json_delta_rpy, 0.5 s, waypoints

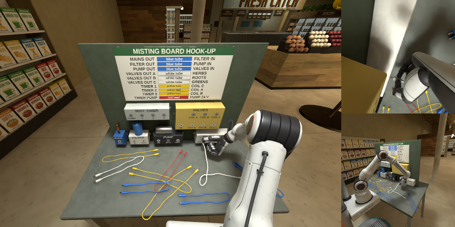R 649 -46 861, 26 91 -33, -1 -34 -94, 0, tips 23 52 154, 26 80 156, 9 63 89, -14 61 80, -31 60 72. Base. Camera 29 159 1584, 81 3 -59, 4 -100 0

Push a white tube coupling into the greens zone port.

{"arm": {"position": {"x": -5.1, "y": 0.3, "z": 1.1}, "rotation": {"roll": 0.0, "pitch": 0.0, "yaw": 0.1}, "thumb": {"thumb_x": 4.8, "thumb_y": 22.3, "thumb_z": -12.1}, "index": {"index_x": 5.0, "index_y": -21.0, "index_z": -13.0}, "middle": {"middle_x": 0.0, "middle_y": 0.0, "middle_z": 0.8}, "ring": {"ring_x": -0.1, "ring_y": 0.2, "ring_z": -0.3}, "little": {"little_x": 0.6, "little_y": 0.0, "little_z": 0.0}}, "base": {"forward": 0.3, "left": 0.1, "turn_left": 0.0}}
